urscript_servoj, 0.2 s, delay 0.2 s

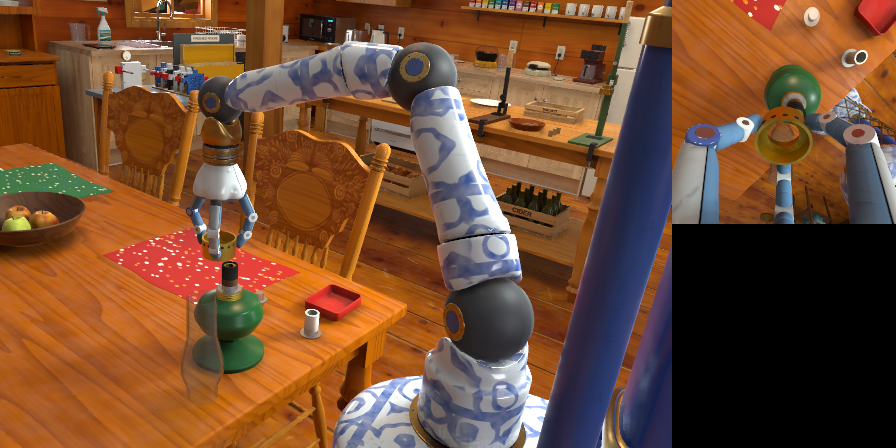R joints 43 33 49 87 -26 71 -168, 544 -78 231, 1 0 -100, -100 4 -1, 53, tips 0 -36 146, 30 17 146, -29 17 146. Torso joints 499. Base. Camera -32 684 654, 39 -84 -37, -89 -45 8
servoj([0.7440, 0.5725, 0.8516, 1.5261, -0.4460, 1.2383, -2.9268])
rq_move(159)
set_thumb([0.000, -0.036, 0.146])
set_index([0.030, 0.017, 0.146])
set_middle([-0.029, 0.017, 0.146])
set_torso([0.499])
set_base([0.000, 0.000, 0.0000])

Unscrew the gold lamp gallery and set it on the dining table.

servoj([0.4895, 0.7522, 0.7600, 1.3413, -0.5205, 1.2444, -2.6946])
rq_move(186)
set_thumb([0.000, -0.019, 0.141])
set_index([0.012, 0.005, 0.139])
set_middle([-0.012, 0.004, 0.139])
set_base([0.000, 0.000, -0.0002])
